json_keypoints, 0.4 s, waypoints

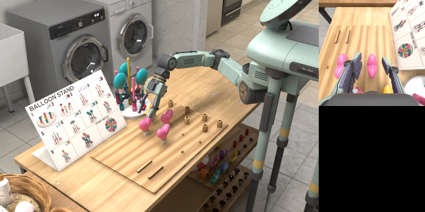R 606 294 141, 0 64 -76, 100 0 0, 54. Base. Camera -307 1350 1068, 52 -66 -54, -79 -62 -1
{"arm": {"points": [605.6, 216.6, 232.4, 568.5, 294.0, 140.6, 642.9, 293.9, 140.6]}, "base": [0.0, 0.0, 0.000]}

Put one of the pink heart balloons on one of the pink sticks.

{"arm": {"points": [607.0, 217.3, 160.8, 570.0, 294.7, 69.0, 644.4, 294.5, 69.0]}}
